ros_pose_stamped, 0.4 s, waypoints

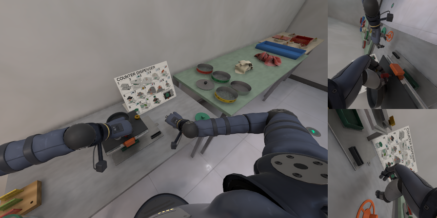R 493 -230 85, 37 -33 -87, 84 51 17, 38, tips 15 20 124, 24 73 125, 6 73 125, -10 41 66, -21 39 59. L 453 39 193, 46 6 -89, -13 99 0, 4, tips 16 -33 125, 16 -59 126, 7 -46 63, -10 -43 56, -22 -42 51. Base. Head -21 47. Camera 125 -28 662, 64 -24 -73, -35 -94 0
right_pose: {position: {x: 0.4933, y: -0.2298, z: 0.0850}, orientation: {x: 0.492, y: 0.832, z: -0.048, w: 0.253}}
right_gripper: {position: 0.0379}
right_thumb: {thumb_x: 0.0145, thumb_y: 0.0204, thumb_z: 0.1241}
right_index: {index_x: 0.0237, index_y: 0.0733, index_z: 0.1253}
right_middle: {middle_x: 0.0064, middle_y: 0.0733, middle_z: 0.1248}
right_ring: {ring_x: -0.0099, ring_y: 0.0405, ring_z: 0.0661}
right_little: {little_x: -0.0215, little_y: 0.0388, little_z: 0.0594}
left_pose: {position: {x: 0.4526, y: 0.0391, z: 0.1934}, orientation: {x: -0.063, y: 0.969, z: 0.016, w: 0.238}}
left_gripper: {position: 0.0042}
left_thumb: {thumb_x: 0.0158, thumb_y: -0.0329, thumb_z: 0.1246}
left_index: {index_x: 0.0159, index_y: -0.0587, index_z: 0.1256}
left_middle: {middle_x: 0.0066, middle_y: -0.0455, middle_z: 0.0627}
left_ring: {ring_x: -0.0099, ring_y: -0.0430, ring_z: 0.0557}
left_little: {little_x: -0.0219, little_y: -0.0418, little_z: 0.0510}
base: {forward: 0.0000, left: 0.0000, turn_left: 0.000}
head: {pan: -0.362, tilt: 0.818}

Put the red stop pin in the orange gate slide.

right_pose: {position: {x: 0.4933, y: -0.2299, z: 0.0850}, orientation: {x: 0.492, y: 0.832, z: -0.048, w: 0.254}}
right_gripper: {position: 0.0378}
right_thumb: {thumb_x: 0.0147, thumb_y: 0.0205, thumb_z: 0.1241}
right_index: {index_x: 0.0241, index_y: 0.0732, index_z: 0.1252}
right_middle: {middle_x: 0.0056, middle_y: 0.0735, middle_z: 0.1249}
right_ring: {ring_x: -0.0101, ring_y: 0.0404, ring_z: 0.0655}
right_little: {little_x: -0.0212, little_y: 0.0388, little_z: 0.0595}
left_pose: {position: {x: 0.4529, y: 0.0391, z: 0.1835}, orientation: {x: -0.063, y: 0.969, z: 0.016, w: 0.237}}
left_gripper: {position: 0.0000}
left_thumb: {thumb_x: 0.0178, thumb_y: -0.0450, thumb_z: 0.1212}
left_index: {index_x: 0.0177, index_y: -0.0470, index_z: 0.1218}
left_middle: {middle_x: 0.0066, middle_y: -0.0455, middle_z: 0.0625}
left_ring: {ring_x: -0.0100, ring_y: -0.0432, ring_z: 0.0555}
left_little: {little_x: -0.0216, little_y: -0.0418, little_z: 0.0511}
